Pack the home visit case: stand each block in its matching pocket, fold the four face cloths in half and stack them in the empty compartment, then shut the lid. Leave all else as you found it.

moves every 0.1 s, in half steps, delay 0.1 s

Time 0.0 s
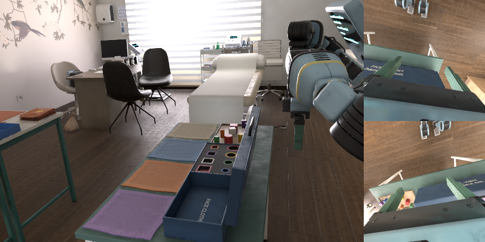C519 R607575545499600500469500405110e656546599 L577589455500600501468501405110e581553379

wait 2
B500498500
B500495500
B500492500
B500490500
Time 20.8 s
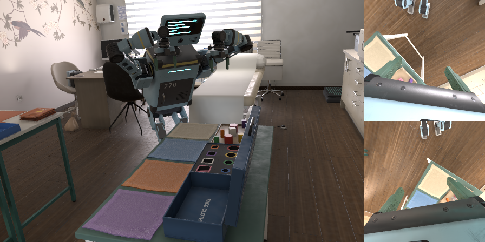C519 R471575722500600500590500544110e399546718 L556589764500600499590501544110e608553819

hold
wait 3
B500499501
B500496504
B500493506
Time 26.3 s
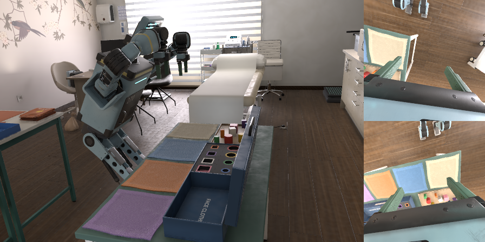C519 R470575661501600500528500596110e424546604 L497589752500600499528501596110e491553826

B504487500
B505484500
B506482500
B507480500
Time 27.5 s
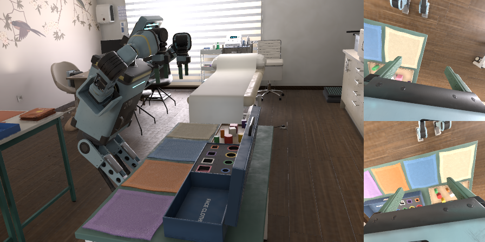C519 R471575630501600500528500596110e425546572 L498589721500600499528501596110e492553794

B512465500
B512464500
B512463500
B512462500
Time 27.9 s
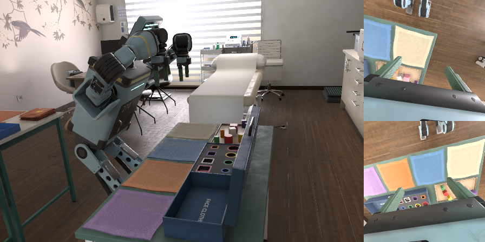C519 R472575615501600500528500596110e426546559 L499589706500600499528501596110e492553782

B513462500
B513461500
B513461500
B513461500
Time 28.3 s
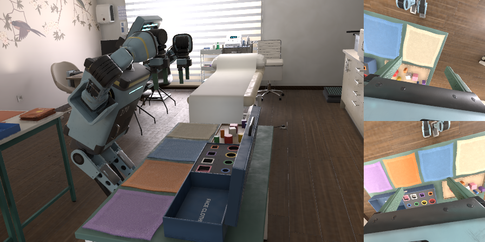C519 R473575595501600500528500596110e426546537 L499589686500600499528501596110e493553759

B513461500
B513460500
B513460500
B513461500
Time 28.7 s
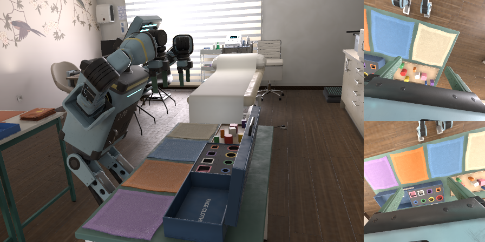C519 R473575577501600500528500596110e427546518 L500589668500600499528501596110e493553741

B513462500
B513463500
B512463500
B512464500
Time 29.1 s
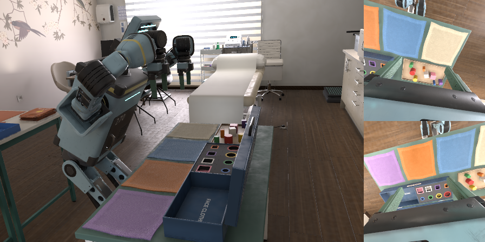C519 R474575559501600500528500596110e427546500 L501589650500600499528501596110e494553723

B512465500
B511466500
B510468500
B510469500
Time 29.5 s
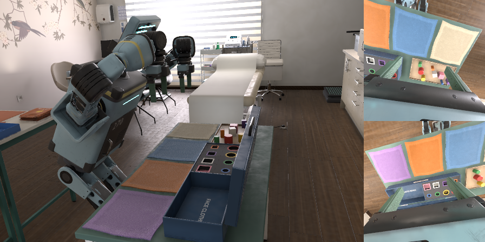C519 R474575542501600500528500596110e428546485 L501589633500600499528501596110e495553707

B510471500
B510472500
B509474499
B508476500
